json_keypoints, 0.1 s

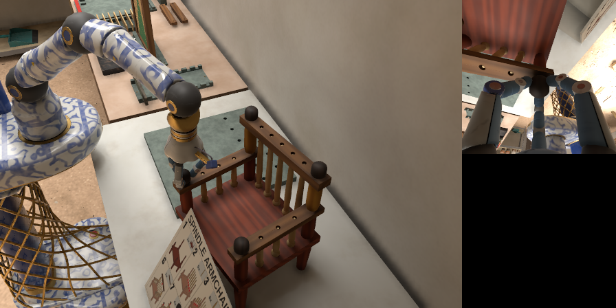R 390 -441 286, -4 12 -99, -100 5 5, 29, tips 0 -21 145, 20 11 145, -20 12 147. Base. Camera 229 -1195 1064, 26 68 -68, 93 -36 -1
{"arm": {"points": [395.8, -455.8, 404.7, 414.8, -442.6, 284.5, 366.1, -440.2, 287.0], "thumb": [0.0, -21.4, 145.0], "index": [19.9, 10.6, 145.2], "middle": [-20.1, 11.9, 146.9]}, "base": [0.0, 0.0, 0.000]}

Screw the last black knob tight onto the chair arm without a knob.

{"arm": {"points": [397.2, -455.1, 403.5, 407.4, -448.8, 282.8, 376.5, -432.6, 286.2], "thumb": [0.0, -20.8, 145.0], "index": [18.4, 10.1, 144.2], "middle": [-18.5, 11.5, 146.4]}}
